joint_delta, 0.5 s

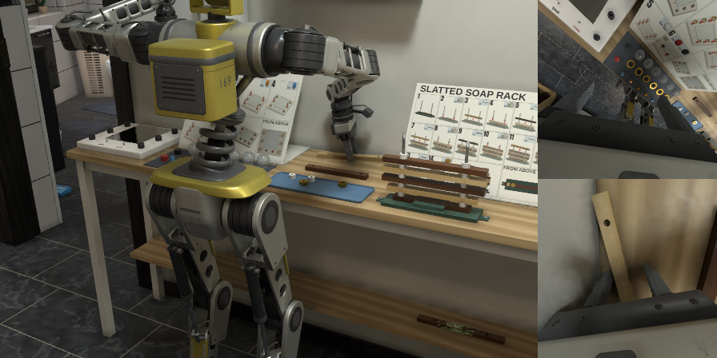R joints 75 8 -110 48 81 -69 -57, 555 -130 20, 8 -20 -98, -97 -24 -3, 56. L joints 109 88 -90 120 -80 106 -117, 319 380 315, 0 0 -100, 48 -88 0, 110. Torso joints 459. Base. Camera -1188 -851 670, 80 47 -36, 50 -87 -4

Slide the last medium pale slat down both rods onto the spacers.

R502484482465533500474456 L499497499497500500500500 B500500500
